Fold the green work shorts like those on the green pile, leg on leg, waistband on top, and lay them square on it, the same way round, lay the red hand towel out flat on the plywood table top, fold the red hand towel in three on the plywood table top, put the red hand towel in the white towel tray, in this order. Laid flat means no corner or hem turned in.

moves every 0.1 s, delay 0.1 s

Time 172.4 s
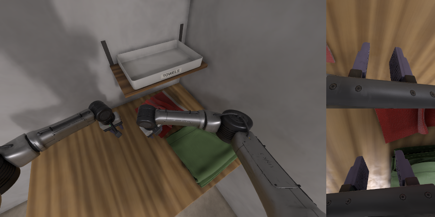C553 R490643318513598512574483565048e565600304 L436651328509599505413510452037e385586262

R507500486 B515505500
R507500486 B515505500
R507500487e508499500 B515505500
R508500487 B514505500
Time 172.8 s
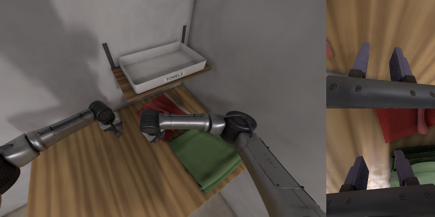C553 R493643312513598512574483565048e569600304 L436651328509599505413510452037e385586262

R507500488 B513505500
R506501488 B512504500
R506500490 B511503500
R506500491 B510503500
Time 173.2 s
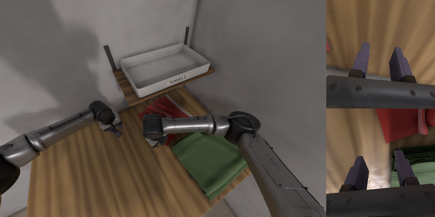C553 R496643307513598512574483565048e572601303 L435651328509599505413510452037e385586262

R505500492 B509503500
R503500493 B507503500
R502500495 B506502500
R502501496 B504501500
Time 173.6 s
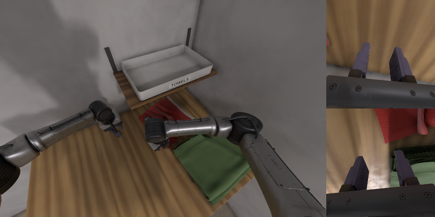C553 R498643304513598512574483565048e574601303 L435651328509599505413510452037e385586261

R503500498 B502501500
hold
hold
hold
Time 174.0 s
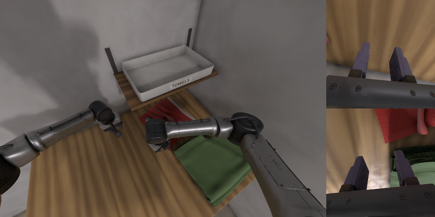C553 R499643303513598511574483565048e574601302 L436651328509599505413510452037e385586261

hold
R501504501e501499500 L503505506500499500500
R501508502500499500500e503497501 L505510511500498500500
R503510503e503499500 L507512513500497500500
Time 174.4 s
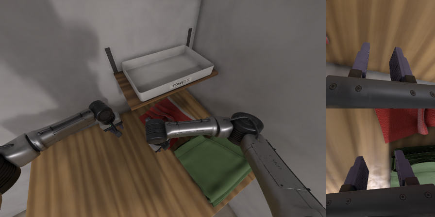C553 R499645303513599511574483565048e575601303 L436652330509599505414510451037e388587263

R503509503500499501497e504501499 L508511514500497500500
R502510502499499501500 L508510513500497500500
R502510503499499500495 L509509512501497500500
R502510503 L510508512501497500500
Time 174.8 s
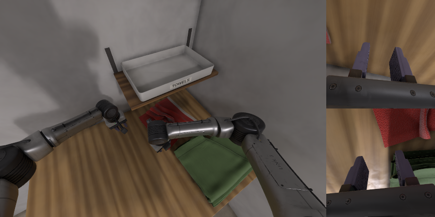C553 R500649304512599511573484566048e576602302 L440657335509599505416510447037e394590267

R502509503 L511507512500497500500
R503509503500499501500 L514506512
R503510503 L516505513500499501500
R503510503499499501500 L518505514500499501500
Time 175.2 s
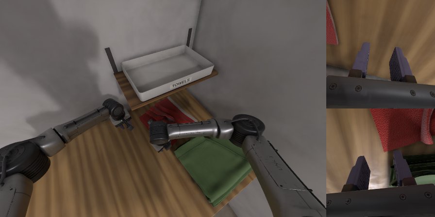C553 R501653306511599511572484567043e577604301 L445660341509599505418510444037e402593271

R503510503499500502497 L519504514500499501500
R504510504498500502500 L520503515
R505510505498500502500 L521503515499499501500
R504510505 L520503514
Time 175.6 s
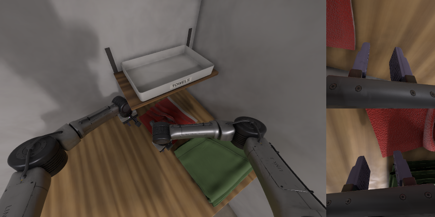C553 R502657307509599508572488568043e580606300 L453662347507600505418509443037e414595277

R504510504499500502500 L519503513
R503510503498500502500 L516503511500499501500
R503510504498500502500 L515504509
R503508503498500502500 L511504507500499501500
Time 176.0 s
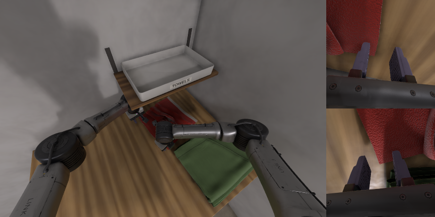C553 R504662309507600506573491568040e582608298 L461663353506600504419507442037e425596280

R502507502 L507503505
R500504501499500501497 L503501503
hold
L500500500
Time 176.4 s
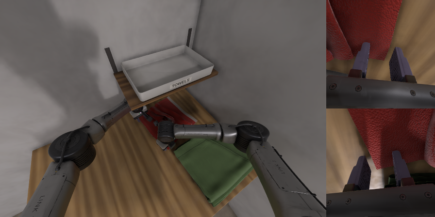C553 R505664310505600504573494568040e583609298 L464664354505600504419507441037e429597281

R500500500
hold
hold
hold
